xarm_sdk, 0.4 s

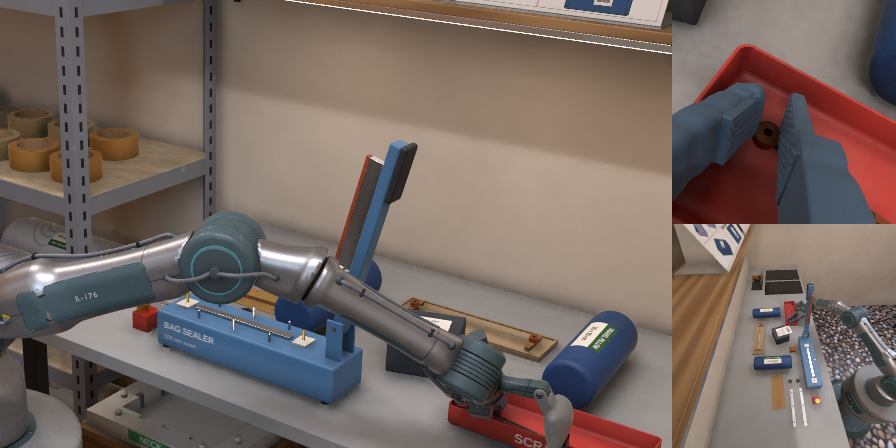R 367 -737 23, 79 -6 -61, -4 -100 4, 15. Base. Camera -1129 -912 854, 90 27 -34, 31 -95 4
arm.set_servo_cartesian([366.8, -736.8, 23.4, 176.2, -52.4, 0.5])
arm.set_gripper_position(143)
base.move(0.0, 0.0, 0.0)

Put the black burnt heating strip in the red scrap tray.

arm.set_servo_cartesian([366.2, -736.3, 23.7, 176.2, -52.3, 0.5])
arm.set_gripper_position(284)
base.move(0.0, -0.1, 0.0)
